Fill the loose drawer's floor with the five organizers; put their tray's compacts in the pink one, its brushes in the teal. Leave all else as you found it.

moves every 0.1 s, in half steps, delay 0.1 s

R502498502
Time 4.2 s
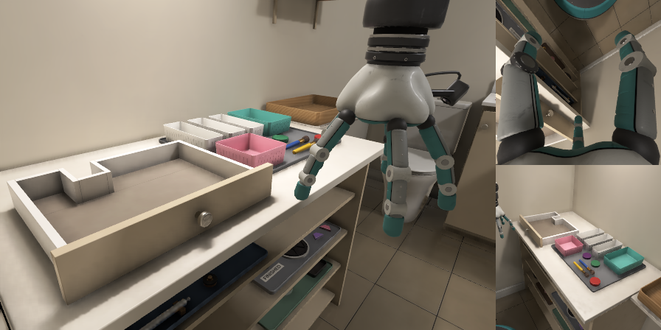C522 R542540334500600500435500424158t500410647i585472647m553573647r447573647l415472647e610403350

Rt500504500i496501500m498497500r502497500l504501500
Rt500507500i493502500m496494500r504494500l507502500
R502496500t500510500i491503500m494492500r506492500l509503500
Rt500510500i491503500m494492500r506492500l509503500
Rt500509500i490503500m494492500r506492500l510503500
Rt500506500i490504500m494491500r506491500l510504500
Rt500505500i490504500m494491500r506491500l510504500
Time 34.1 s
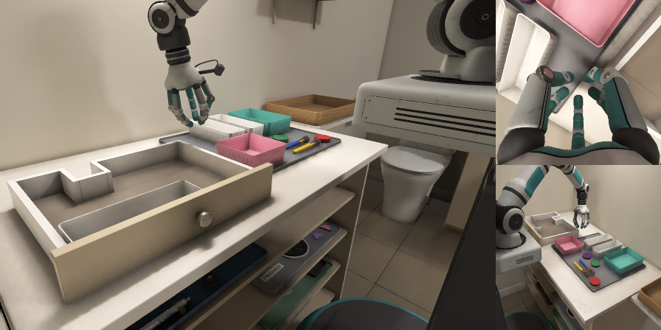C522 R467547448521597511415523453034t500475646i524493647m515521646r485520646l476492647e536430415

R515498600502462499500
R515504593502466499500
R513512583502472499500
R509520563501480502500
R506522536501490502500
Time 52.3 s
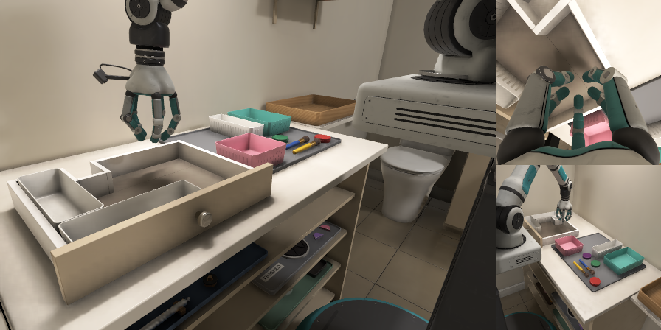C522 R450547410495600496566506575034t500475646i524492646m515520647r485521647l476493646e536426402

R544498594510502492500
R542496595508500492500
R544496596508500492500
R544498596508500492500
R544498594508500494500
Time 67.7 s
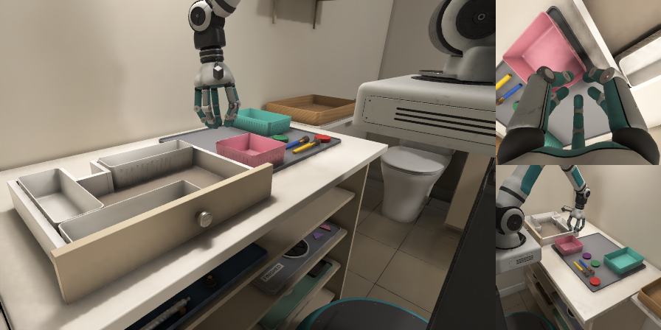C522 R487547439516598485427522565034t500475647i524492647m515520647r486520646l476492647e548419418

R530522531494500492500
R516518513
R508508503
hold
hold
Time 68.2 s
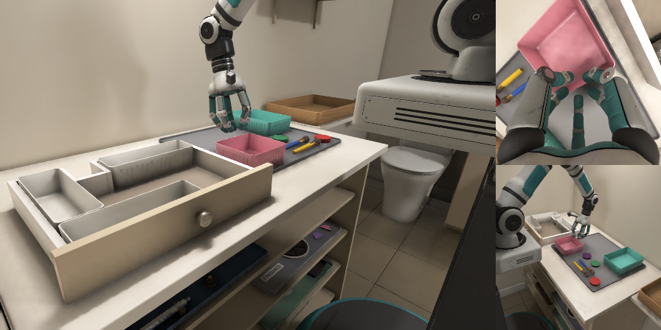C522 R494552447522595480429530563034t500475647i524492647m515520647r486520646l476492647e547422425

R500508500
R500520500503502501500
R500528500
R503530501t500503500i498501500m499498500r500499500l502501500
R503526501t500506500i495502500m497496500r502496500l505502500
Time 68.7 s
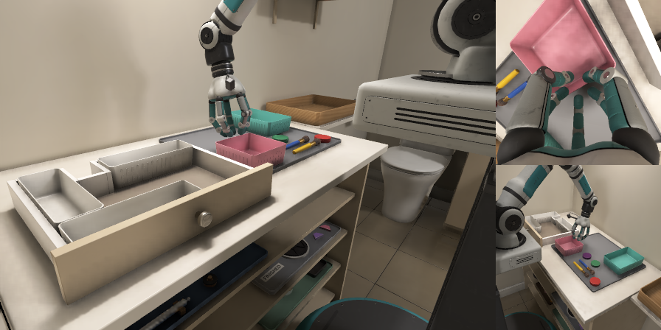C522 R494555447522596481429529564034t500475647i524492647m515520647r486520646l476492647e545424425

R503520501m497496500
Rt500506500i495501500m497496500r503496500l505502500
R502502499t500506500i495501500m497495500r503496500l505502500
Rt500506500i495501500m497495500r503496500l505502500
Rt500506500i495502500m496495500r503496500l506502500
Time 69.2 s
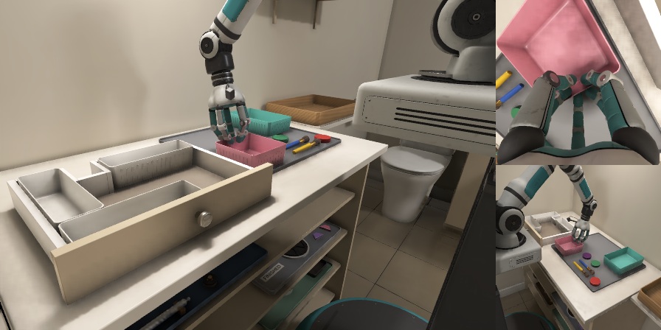C522 R494561447522596481429529564023t500482647i519494647m512516647r488516646l481494647e543427426

Rt500506500i495502500m496495500r503496500l506502500
Rt500506499i494502499m499499499r503496500l506502499
Rt500506499i494502499r501499500l507502499
Rt500506499i493503499r500500499l508503498
Ri493503499l508503500
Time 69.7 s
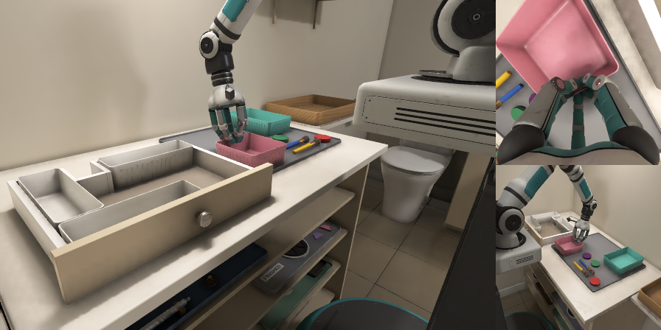C522 R494561447522596481429529564011t500491647i513495648m509513647r491512648l487496648e543427426

Ri491503500l509503500
R503498501t500504498i491503498m497496498r503495498l509503497
Rt500505497i492502494m497494497r504494497l509502493
Rm497494497
hold
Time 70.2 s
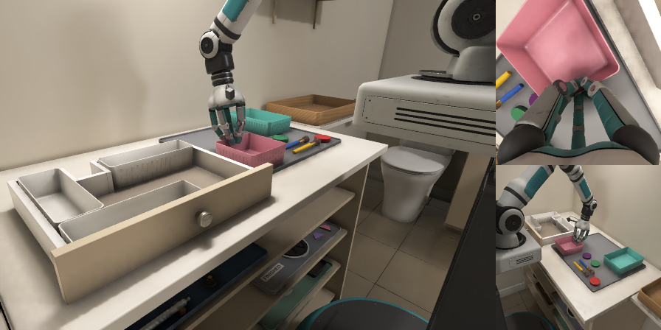C522 R494561447522596481429529564010t500492648i511497650m508513647r491513647l490497650e543427426

R502496499t500504497i493502495l507502495
R502486499
R503472501i493502496
R504454500
R504436498498500501500i494503496l507503496
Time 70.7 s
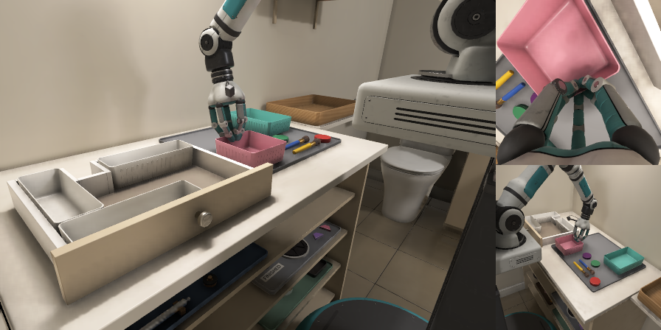C522 R494558447522596481429529564009t500493647i511497648m508512647r492512646l489497648e544425426

R502426499l506503496
R500426496
R492438482
R484452468t500503498
R482472466i495503497
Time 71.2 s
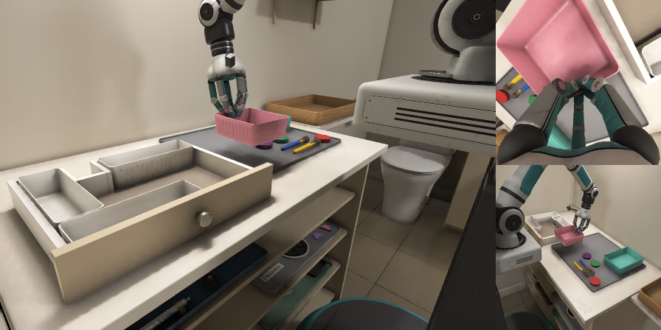C522 R493540445521596481429529564008t500493646i511497648m508512647r492512646l489497648e551417421

R487488475497498499500
R495496487l505503497
hold
Rt500503498
hold
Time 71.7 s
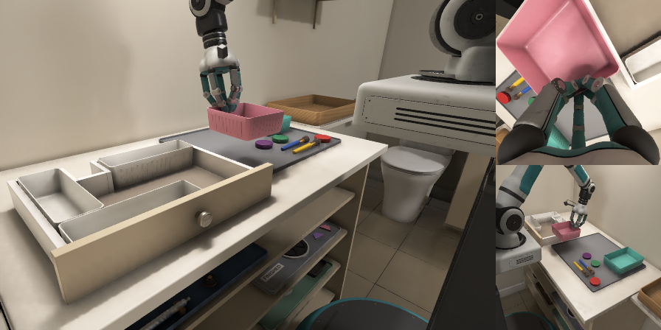C522 R489537440522595480429530563009t500493646i511497648m508512647r492512646l489497648e551416418

R504498498500502500500i496503497
R500498494500506500500
R494498485500514500500l504504497
R486498471500526500500t500503498
R480498456500538500500i496504497
R472498442500550500500
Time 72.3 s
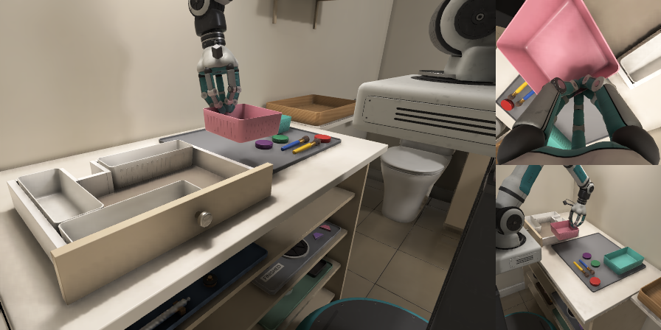C522 R487537436520596478436530571009t500493646i511497648m508512647r492512646l489497648e551416417

R465498432500558500500
R464496428498562501500
R464496428499562503500l504504497
R464498428501562502500
R463498427500562500500
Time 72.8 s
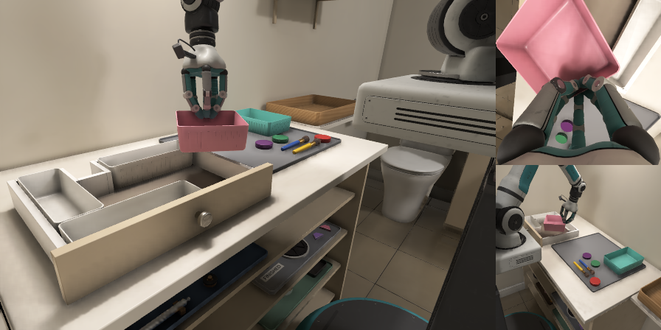C522 R477537418506596471482529594009t500493646i511497647m508512647r492512646l489497648e551414411

R463496427498564501500t500502498i497504497l503504497
R464496428498564501500
R466496428498562501500
R466498428499560503500
R468502438501552502500
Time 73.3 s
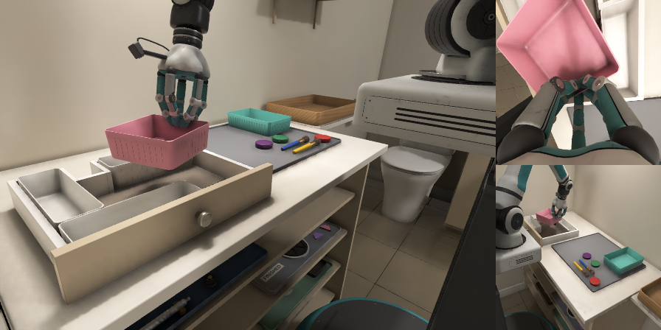C522 R466537397489596473538529588009t500492645i512497647m508512647r492512646l489497647e552412403

R474508448500542500500
R484514466498524501500
R492516482498508501500
R500508494
hold
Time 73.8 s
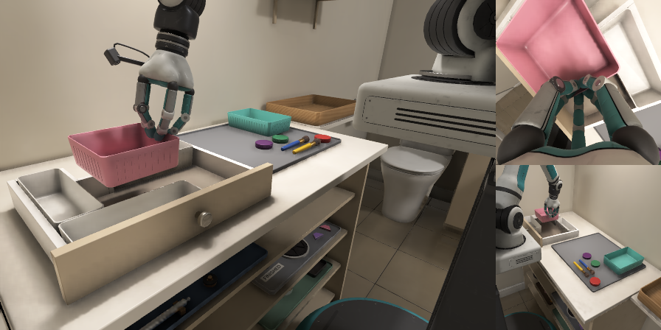C522 R459540385481596478564529572009t500492645i512497647m508512647r492512646l488497647e549414397

hold
hold
Ri497504498
hold
hold
Rl503505498
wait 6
R503498501501502502500
hold
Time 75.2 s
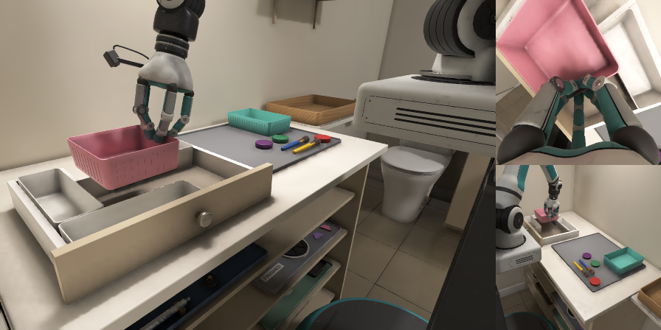C522 R459540385481596478564529572009t500492645i512497647m508512647r492513646l488497648e549414397

hold
hold
hold
Rl502505498
Ri498504498
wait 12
R502510499497500499500
R500524500
R501538502497500499500
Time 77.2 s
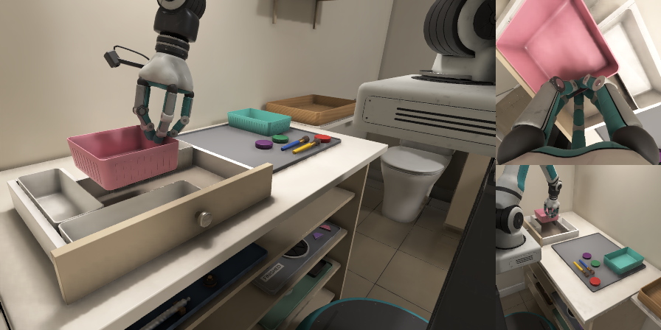C522 R459542385481596478564529571009t500492645i512497647m508512647r492513646l488497648e548414397

R503544501
R503548501
R503544501
R504536500
R503528501i498505498
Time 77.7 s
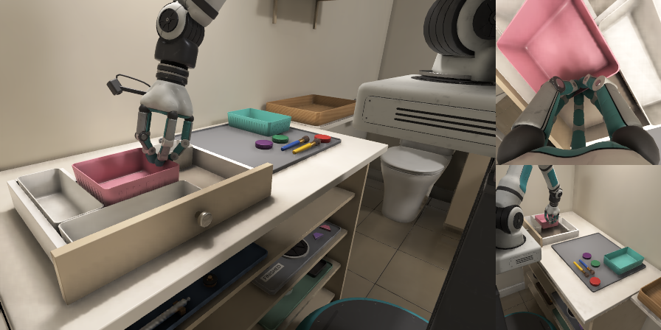C522 R458554385482596477564529571009t500492645i512497647m508512647r492513646l488497648e541420397

R502520499
R502514499
R503506501
R503500501
hold
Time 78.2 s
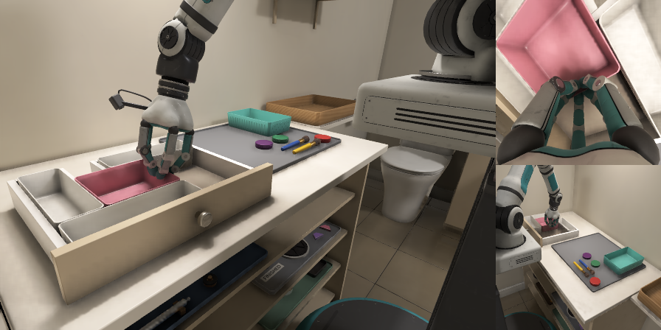C522 R458560385481596477564529571009t500492645i512497647m508512647r492513646l488497648e538423397

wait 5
Rt500500499i499504498m498496498l501505498
Rt500494500i504502499m500499499r500499499l495503499
Rt500487500i511500500m502502499r497502499l488501500
Rt500486501i512499501m503504500r496504500l486500501
Rm504503500r496503500l489498501
Rt500496501i505498501r497502501l495497500
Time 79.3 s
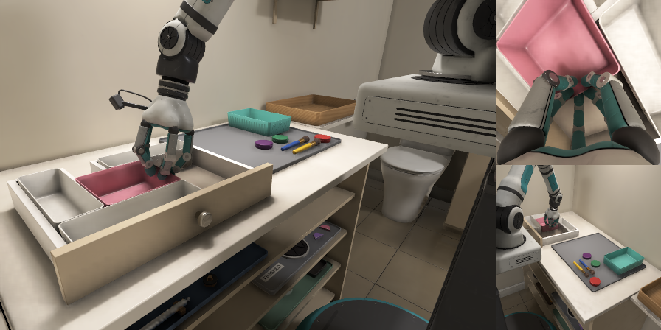C522 R458560385481596477564530571020t500481645i519497647m510515646r490515646l480497647e538423397

Ri500499499l500498499
Rt500501500i498499499m500501500r500500501l502499499
Rt500501500m499500500r501500500l503500500
Rt500501500i498499500
Rl502500500
Rt500501501l502499500
Ri499500500
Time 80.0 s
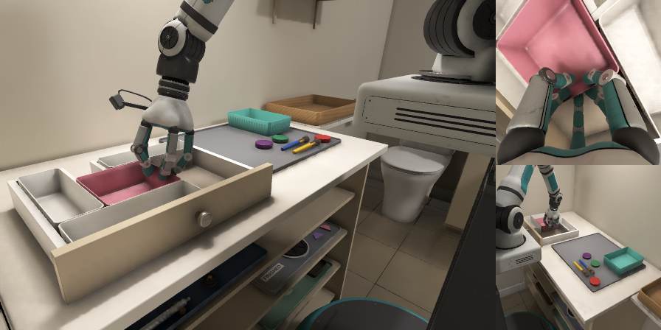C522 R458560385481595477564530571025t500479646i521494647m512517646r488517647l479495647e538423397

R504492500t500496500i503498500m503504500r497504500l497498499
R504480500
R503460503r497503500
R506438510t500499500
R518436532
R531458565
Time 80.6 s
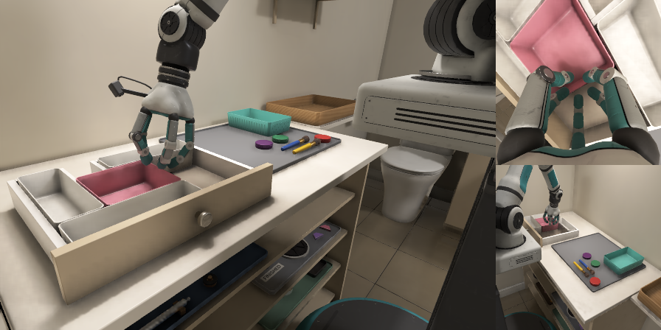C522 R459552386481595477564530571034t500475646i524492647m514520646r485520647l476493646e543419398

R539480590
R543494599
R545498598500500500500
R547498597501500502500
R547498597
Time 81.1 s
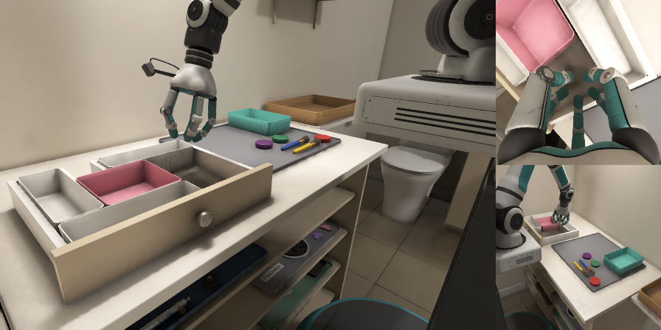C522 R469546409481595476564530570034t500475646i524492647m515520646r485520647l476493646e551414407

R545498598
R543500599500500500500
R545498598
R546498600
R545498598
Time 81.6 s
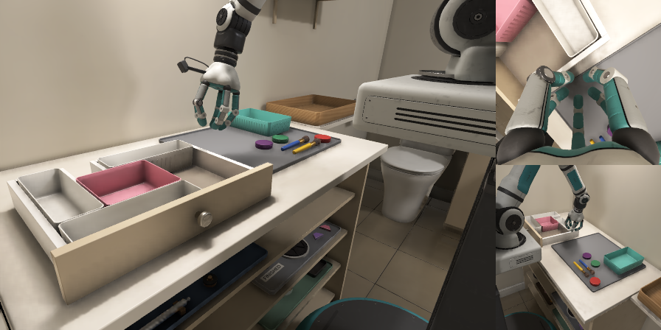C522 R481546436480595476564531570034t500475646i524492647m515520647r485520647l476493646e556413419

R545500598
R545500598500500500500
R545498598
R545498598
R545498598501498502500
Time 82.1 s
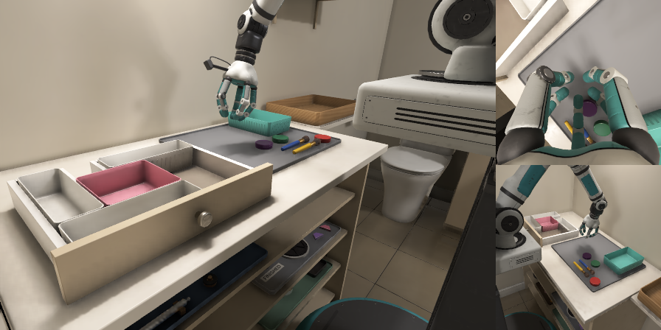C522 R493546464480595476564532570034t500475646i524492647m515520647r485520647l476493646e561415431

R545498598
R545498598
R545498598
R545498598
R545500598
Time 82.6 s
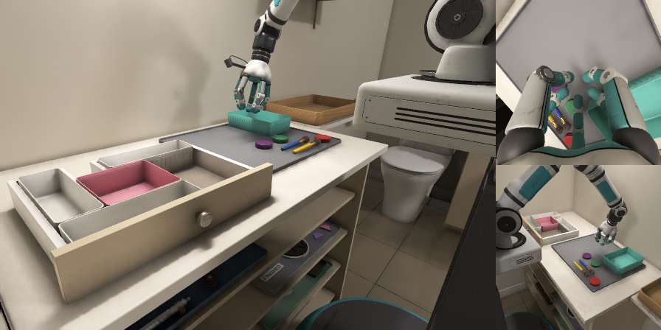C522 R505546491479595475563532571034t500475646i524492647m515520647r485520647l476493646e565421444

R545498598
R545498598
R544498596
R544500596501500502500
R541504593
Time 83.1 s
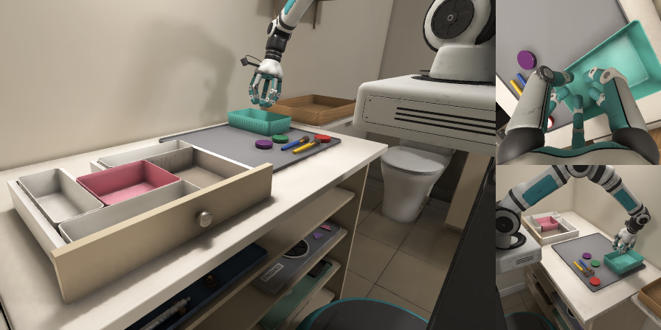C522 R517546519479595475563532571034t500475646i524492647m515520647r485520647l476493646e570431458

R537512584
R529518564
R519522535
R508518514
R503508503
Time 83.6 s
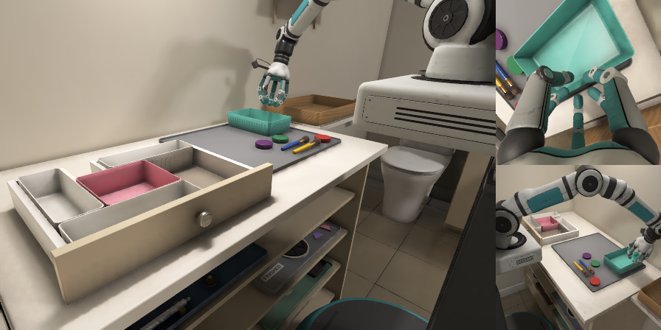C522 R525550539478594475562533571034t500475646i524492647m515521647r485520647l476493646e573445469

hold
hold
hold
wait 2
R498498496
hold
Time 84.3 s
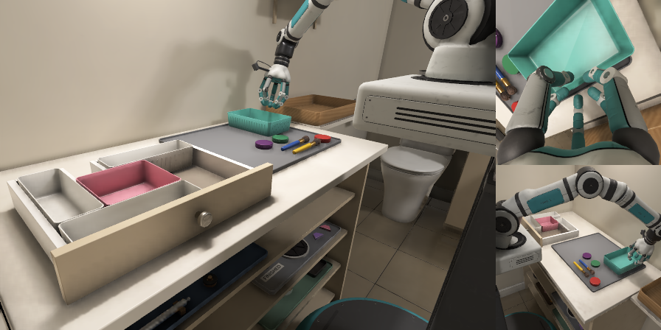C522 R526552539478594475562533571034t500475646i524492647m515521647r485520647l476493646e573446469

hold
hold
R500506500
R500518500
R499528498
R501530497t500501500i498501500m499499500r501498500l501500500
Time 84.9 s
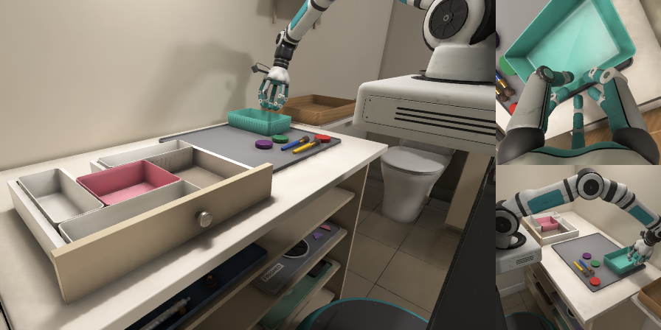C522 R525554539478594475562533571034t500475646i524492647m515521647r485520647l476493646e573448470

R501524497t500504500i495502500m497496500r503496500l504501500
R501518497r503496500
R501510497t500504500i494501500m497496500r504496500l504501500
Rt500504500i494501500m497496500r504495500l504501500
Rt500504500i494502499m497496500l504501500
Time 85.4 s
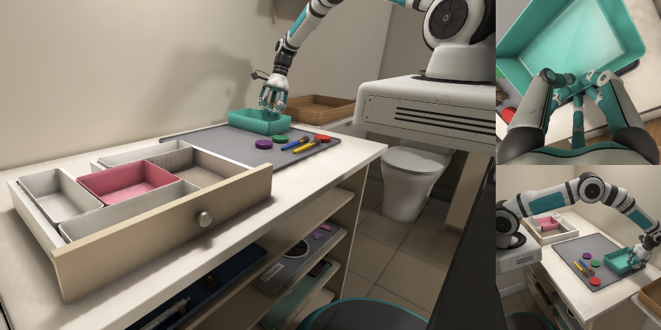C522 R525560539478594475562533571024t500479646i519494647m512517647r489516647l480494646e572451471

Rt500504500i494502499m497496500r503495499l504501500
Rt500504500i494502499m497495499r503495499l505501500
Rt500504500i495502500m497495500r501499499l505501500
Rt500504501i495502500m500499500l505502500
Rt500504500i494503499l506502499
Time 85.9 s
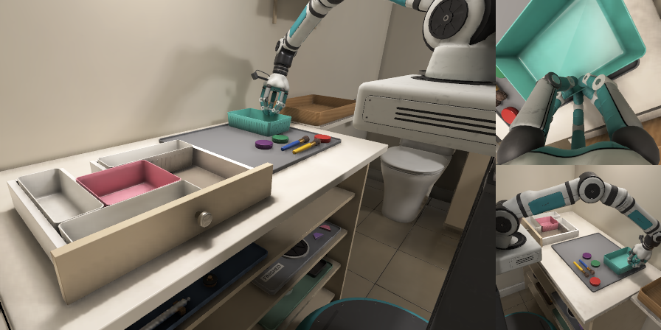C522 R525560539478594476562533571013t500486646i512495648m508512647r491512647l485494647e572451471

Rt500505500i493504500l506503499
Rt500506499i492504501l506503499
Rt500506499i492503500r500499500l506503499
Rt500507499l508503501
R502498499t500504499m499497499l509503501
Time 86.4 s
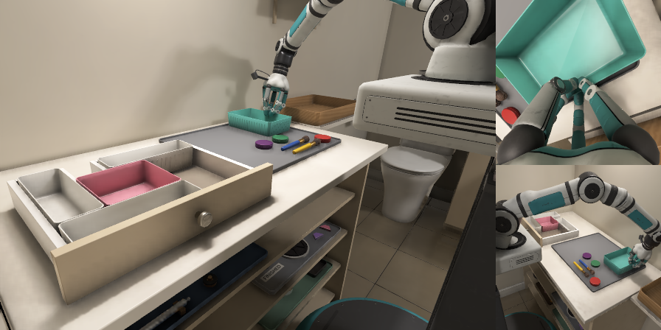C522 R525560539478594476562533571012t500490648i510497652m509514647r491513647l489496649e572451471

R502488499t500505496i488503494m497494496r503495497l508502494
R502474499t500505496
R502452499502498499500
R501436497m498494497
R498426496t500504497i490503495l506502496
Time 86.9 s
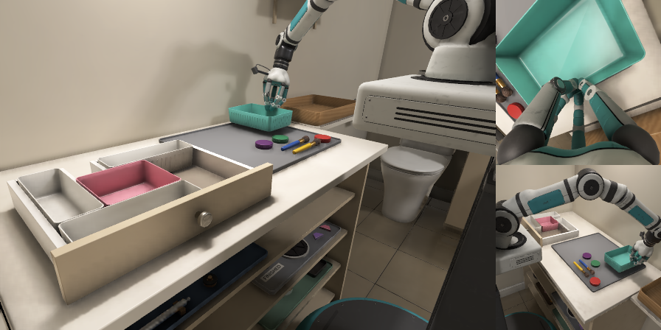C522 R525553539479595476562532572011t500490647i508498651m507514646r491513647l490497648e572448470

R499426492i491503495
R494436476
R490452461i491504496
R490472461t500504498
R494488470i491504496l505503497
